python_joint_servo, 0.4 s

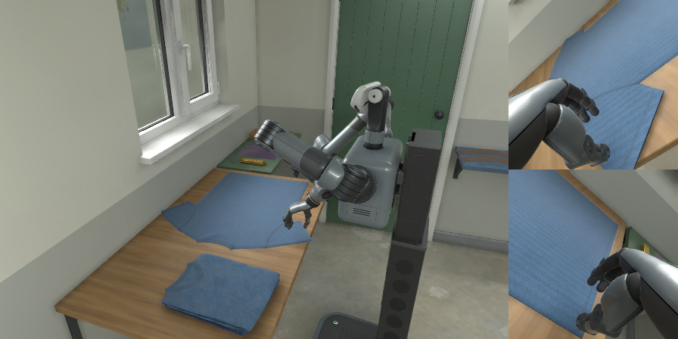R joints -10 116 -34 117 51 -6 55, 467 -474 64, 0 1 -100, 100 9 0, 45, tips 17 16 124, 26 77 124, 6 78 124, -15 78 121. L joints 115 24 -110 130 -120 74 -37, 317 2 66, -1 0 -100, -100 -10 1, 45, tips 17 -16 123, 26 -78 124, 6 -78 124, -15 -78 121. Torso joints 633. Base. Camera -100 1208 895, 42 -81 -41, -90 -44 -3
right.servo_j([-0.167, 2.030, -0.602, 2.035, 0.897, -0.097, 0.951])
right.gripper.move(0.045)
right.move_thumb(0.017, 0.016, 0.124)
right.move_index(0.026, 0.077, 0.124)
right.move_middle(0.006, 0.078, 0.124)
right.move_ring(-0.015, 0.078, 0.121)
left.servo_j([2.005, 0.424, -1.915, 2.277, -2.090, 1.295, -0.642])
left.gripper.move(0.045)
left.move_thumb(0.017, -0.016, 0.123)
left.move_index(0.026, -0.078, 0.124)
left.move_middle(0.006, -0.078, 0.124)
left.move_ring(-0.015, -0.078, 0.121)
torso.move(0.633)
base.move(0.000, 0.000, 0.000)

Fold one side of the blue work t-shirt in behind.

right.servo_j([-0.172, 2.008, -0.595, 2.028, 0.895, -0.108, 0.937])
right.move_index(0.026, 0.077, 0.125)
right.move_middle(0.006, 0.077, 0.124)
right.move_ring(-0.016, 0.078, 0.121)
left.servo_j([1.995, 0.413, -1.923, 2.269, -2.101, 1.296, -0.633])
left.move_middle(0.006, -0.078, 0.125)
left.move_ring(-0.016, -0.078, 0.121)
